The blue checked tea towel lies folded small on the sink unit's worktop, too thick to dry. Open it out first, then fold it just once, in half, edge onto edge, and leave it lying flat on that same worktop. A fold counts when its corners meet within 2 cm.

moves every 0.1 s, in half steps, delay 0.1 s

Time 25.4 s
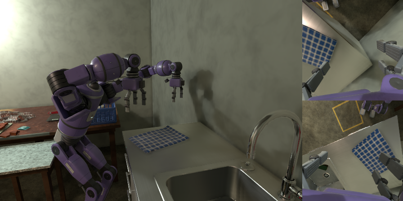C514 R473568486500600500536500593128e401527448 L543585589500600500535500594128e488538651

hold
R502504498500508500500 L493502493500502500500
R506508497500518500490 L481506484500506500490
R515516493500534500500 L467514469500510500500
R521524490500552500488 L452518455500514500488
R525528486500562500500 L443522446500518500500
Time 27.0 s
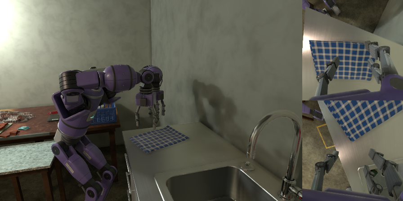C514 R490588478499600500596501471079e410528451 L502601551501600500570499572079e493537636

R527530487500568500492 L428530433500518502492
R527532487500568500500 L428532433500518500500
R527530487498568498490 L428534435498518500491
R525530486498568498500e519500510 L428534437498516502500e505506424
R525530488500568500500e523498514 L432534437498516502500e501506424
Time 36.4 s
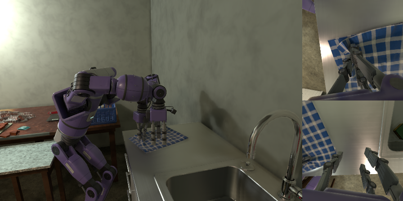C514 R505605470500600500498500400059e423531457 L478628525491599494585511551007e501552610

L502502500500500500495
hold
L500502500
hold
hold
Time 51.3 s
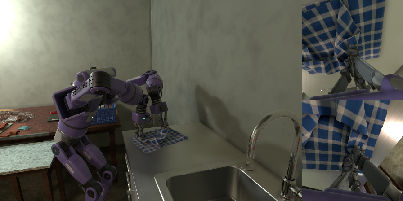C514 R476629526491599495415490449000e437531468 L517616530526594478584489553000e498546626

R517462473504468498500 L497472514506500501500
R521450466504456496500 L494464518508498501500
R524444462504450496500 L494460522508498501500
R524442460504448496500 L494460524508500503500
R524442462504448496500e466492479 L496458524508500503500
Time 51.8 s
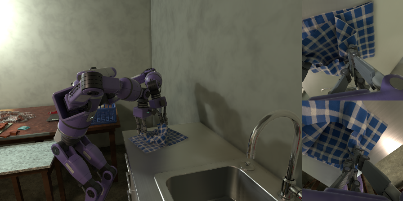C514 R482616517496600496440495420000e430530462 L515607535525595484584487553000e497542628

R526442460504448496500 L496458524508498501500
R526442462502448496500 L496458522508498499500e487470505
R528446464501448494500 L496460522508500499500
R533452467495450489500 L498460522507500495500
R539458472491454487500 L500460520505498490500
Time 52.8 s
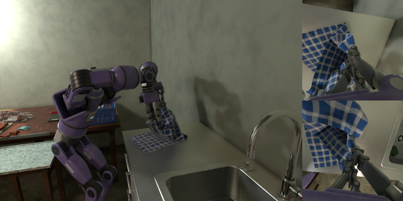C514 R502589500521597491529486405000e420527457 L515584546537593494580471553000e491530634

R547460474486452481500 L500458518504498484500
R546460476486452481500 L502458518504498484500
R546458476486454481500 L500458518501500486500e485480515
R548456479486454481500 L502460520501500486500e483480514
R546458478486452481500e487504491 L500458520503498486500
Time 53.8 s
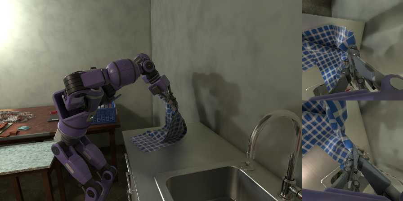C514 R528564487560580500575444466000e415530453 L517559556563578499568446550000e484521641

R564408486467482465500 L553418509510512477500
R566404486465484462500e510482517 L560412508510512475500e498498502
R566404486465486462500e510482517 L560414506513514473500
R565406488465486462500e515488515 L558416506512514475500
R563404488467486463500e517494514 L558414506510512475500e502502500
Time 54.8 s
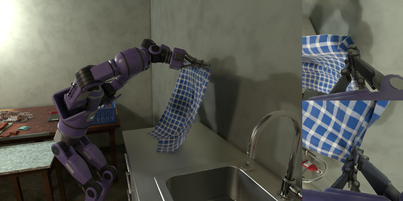C514 R563511481597521490523407527000e425525462 L548510560591541496541412524000e483520640

R545386508496500461500e540494540 L545386510506496462500e508500479
R545390510498500464500e546494547 L545390510506496462500e508502477
R543396508497500466500 L541396510505496464500e508502477
R534418505499502474500 L529420507503496472500
R520446504500502482500 L520446504502496480500
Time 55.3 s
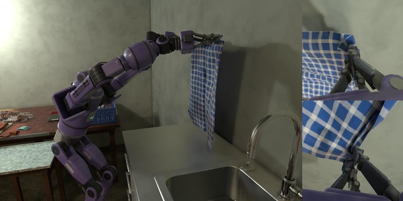C514 R575481484599489490492405531000e437523474 L560481563599511501510402519000e484519633

R508472501 L508472501
R502492496500500496500
hold
R502500498
hold
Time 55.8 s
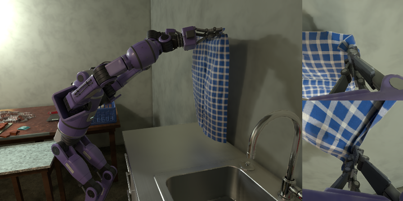C514 R577476484598483490487406531000e441523479 L561476563600504503504402519000e485518631

hold
hold
hold
hold
hold
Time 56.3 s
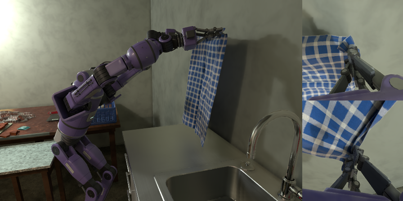C514 R577476484598483490487406531000e441523479 L561476563600504503504402519000e485518631

hold
hold
hold
hold
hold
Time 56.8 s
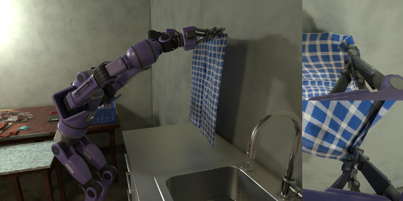C514 R577476484598483490487406531000e441523479 L561476563600504503504402519000e485518631

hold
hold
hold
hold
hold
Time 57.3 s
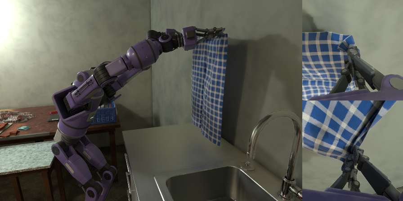C514 R577476484598483490487406531000e441523479 L561476563600504503504402519000e485518631

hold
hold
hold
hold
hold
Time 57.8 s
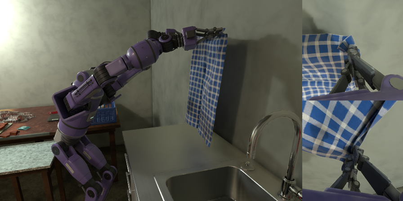C514 R577476484598483490487406531000e441523479 L561476563600504503504402519000e485518631

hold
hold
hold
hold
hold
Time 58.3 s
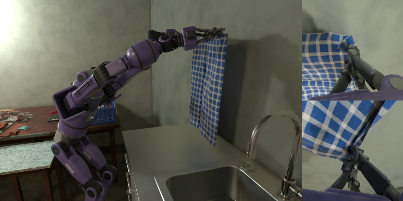C514 R577476484598483490487406531000e441523479 L561476563600504503504402519000e485518631

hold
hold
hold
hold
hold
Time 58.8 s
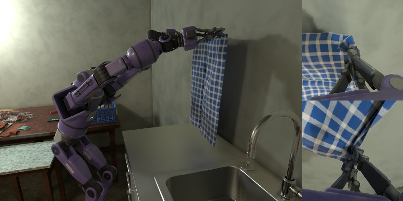C514 R577476484598483490487406531000e441523479 L561476563600504503504402519000e485518631

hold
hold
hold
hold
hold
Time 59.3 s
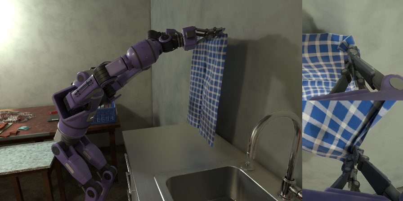C514 R577476484598483490487406531000e441523479 L561476563600504503504402519000e485518631

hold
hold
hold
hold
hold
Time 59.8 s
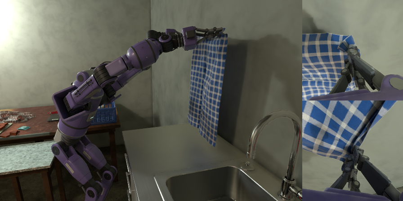C514 R577476484598483490487406531000e441523479 L561476563600504503504402519000e485518631

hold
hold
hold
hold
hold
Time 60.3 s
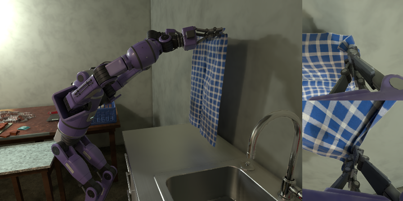C514 R577476484598483490487406531000e441523479 L561476563600504503504402519000e485518631

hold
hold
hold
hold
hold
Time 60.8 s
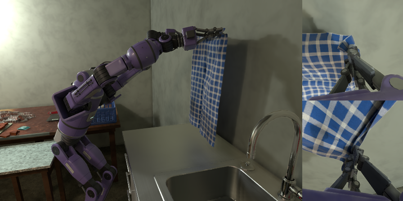C514 R577476484598483490487406531000e441523479 L561476563600504503504402519000e485518631

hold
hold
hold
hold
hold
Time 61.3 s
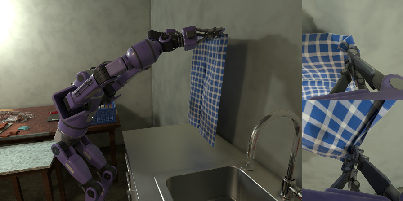C514 R577476484598483490487406531000e441523479 L561476563600504503504402519000e485518631

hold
R498504500 L498502500
R488516497500500502500 L488516499498502504500
R476534494499500506500 L476534496495504512500
R459558490501500514500 L459556492492508521500
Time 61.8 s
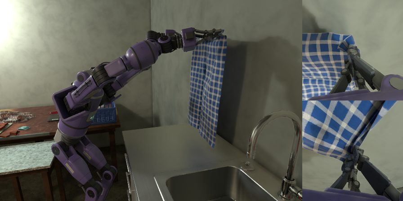C514 R575479484598484490488406531000e439523477 L560479563600507502506402520000e485519632

R443576486502502520500 L443574488491510529500
R429582485503500528500 L431580487491508535500e498504518
R423584483503500534500 L423580486490508539500e497498510
R417580482504500539500 L419580484492508543500e498500504
R417582482504500543500 L419580484494508544500e500502500
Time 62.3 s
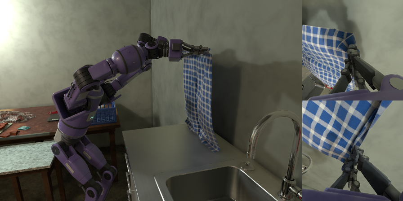C514 R557499480599508489510405529000e424524461 L542499559593536491537411527000e485521637

R419580484504500543500 L421576484494508544500
R421578484504500543500e455508471 L421574484494506544500
R419578484504498543500e460512474 L419578482498504542500
R419580484504498541500 L420580480502502540500
R419582482504500541500 L420582480506502541500e499494488
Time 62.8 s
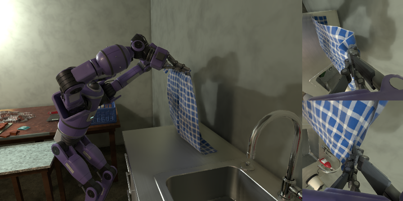C514 R535521475589544491545414525000e409526452 L520520555572567484569433527000e486522636

R419584482504500543500 L420582480508502541500e497490486
R419584486504500543500 L420582480510500541500e506500478
R419582484504500541500 L420584480510500541500e506500478
R419584484504500543500 L422584478508500541500e504498484
R419584484504500543500 L420582478508500541500e508506481
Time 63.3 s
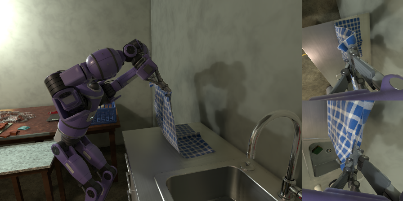C514 R513543470567573492573435522000e399529447 L498543550543590490589460523000e487522632

R421582484504500543500 L420584480506502539500e516520477
R423586485504500547500 L422586480504502537500e520526482
R425586485501500548500 L424584481503502534500
R427586485501500548500 L425586483501500534500
R425586485501500550500 L425586483499500532500
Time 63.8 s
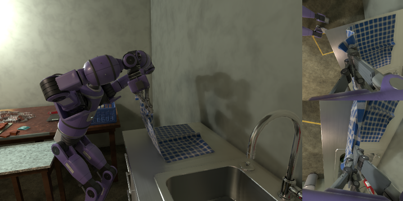C514 R492566465532594494593469521000e395532444 L477566545511599494597490521000e490526627

R427586487501502550500 L424586481499502532500
R427586487499502550500e516510500 L424586481501502532500
R427586485499500548500e514506501 L426586481499502532500
R429582485500500544500e510514497 L426584481499500530500
R429580485501502536500e503520492 L427582483497500526500
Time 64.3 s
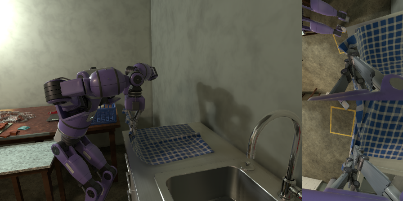C514 R472590461488599494597513520000e398535444 L456590540483598494596518520000e497539622

R429582485499500528500e485520489 L427584483498500522500
R427584485498500520500 L425586483496500518500
R427584487498500516500 L423584483497500514500
R427582485499500514500 L425584483497500514500
R429580485497500512500 L428582481495500514500
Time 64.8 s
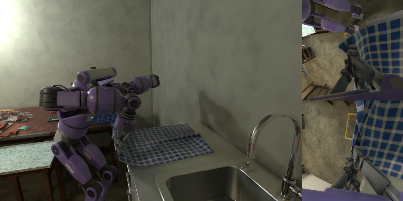C514 R452613457466594493592534519000e393542440 L436612536467594493592534520000e501553613

R435576488497500510500 L433578483495500512500
R449558491499500508500 L447560489497500510500
R467538493499500506500 L465538493497500508500
R484518496 L482518496
hold
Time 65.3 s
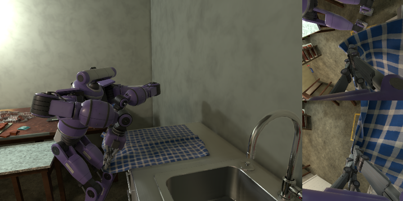C514 R438629454459591491589542518000e386548437 L422628533458590491589543518000e502567602

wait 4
R502500500
hold
hold
hold
R500486500500500498500 L498488498500500498500
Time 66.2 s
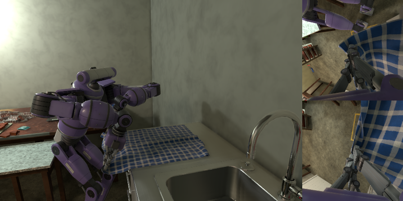C514 R438629454459591491589542518000e386548437 L422629533458590491589543518000e502567602

R498470500500500496500 L498472498503500494500
R494450499503500492500 L496452500503500492500
R494436499503500488500 L494434499503500490500
R494424499503500488500e474496503 L494424499503500486500e486426481
R494422499503500488500e459490504 L496422500503500486500e482422482
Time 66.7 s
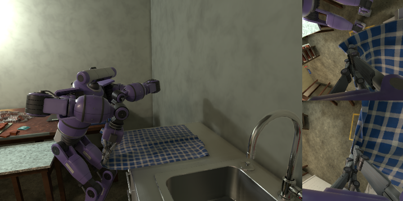C514 R437619454465593493591536519000e379547437 L421619532463593492591538519000e501559599

R496422500503500488500 L498420500503500488500
R498420500501500488500 L498420500503500488500
R500420500501500490500 L500420500501500488500
R502420500503500490500 L500422500503502490500
R502422500503500492500 L502424500503500490500
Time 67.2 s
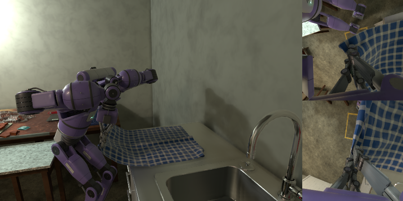C514 R437597454476597494595525520000e370545438 L420596532475597494595525520000e496539596

R502430500503500492500 L502430500503500490500e476446500
R502448500501502494500 L502448500
R500466500500500496500 L502466500500500496500
R502484500 L502484500
hold
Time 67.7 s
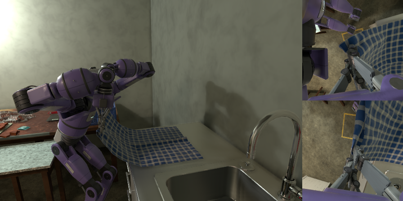C514 R437580454483599496597517520000e368543439 L421580533482598496596518520000e490528595

hold
hold
L500500500
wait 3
R516496504500500498500 L518496504
R537490508500500496500 L539490508502500498500
